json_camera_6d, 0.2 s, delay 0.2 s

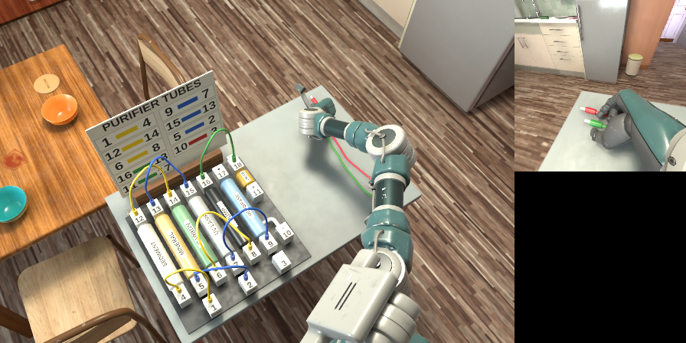R 188 -212 1595, -28 -5 96, 88 -41 23, 12, tips 15 28 124, 15 66 126, 6 44 74, -10 40 66, -22 39 60. Base. Camera 2092, -1 -50 -87
{"arm": {"position": [0.188, -0.212, 1.595], "rotation": [-0.386, -0.909, -0.158, 0.880, -0.414, 0.234], "gripper": 0.012, "thumb": [0.015, 0.028, 0.124], "index": [0.015, 0.066, 0.126], "middle": [0.006, 0.044, 0.074], "ring": [-0.010, 0.040, 0.066], "little": [-0.022, 0.039, 0.060]}, "base": [0.000, 0.000, 0.000]}

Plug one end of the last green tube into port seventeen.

{"arm": {"position": [0.187, -0.211, 1.597], "rotation": [-0.386, -0.909, -0.158, 0.880, -0.414, 0.234], "gripper": 0.012, "thumb": [0.015, 0.027, 0.125], "index": [0.015, 0.066, 0.126], "middle": [0.006, 0.044, 0.074], "ring": [-0.010, 0.041, 0.066], "little": [-0.022, 0.039, 0.060]}, "base": [0.000, 0.000, 0.000]}
